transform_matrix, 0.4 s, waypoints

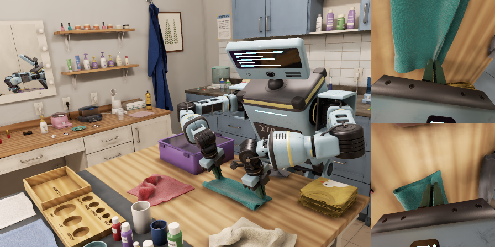R 458 -68 32, -35 0 -94, -94 1 35, 5. L 464 165 30, -33 1 -94, -94 0 33, 4. Base. Camera 1304 771 619, -61 -75 -27, -76 64 -7
right matrix: -0.006 -0.938 -0.348 0.458 -1.000 0.006 0.002 -0.068 0.001 0.348 -0.938 0.032; gripper: 0.005
left matrix: -0.005 -0.943 -0.333 0.464 -1.000 0.003 0.006 0.165 -0.004 0.333 -0.943 0.030; gripper: 0.004
base: 0.000 0.000 0.000

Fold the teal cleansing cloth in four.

right matrix: 0.000 -0.948 -0.319 0.452 -1.000 0.000 -0.002 -0.068 0.002 0.319 -0.948 0.034; gripper: 0.022
left matrix: -0.005 -0.952 -0.307 0.457 -1.000 0.004 0.005 0.165 -0.003 0.307 -0.952 0.033; gripper: 0.021
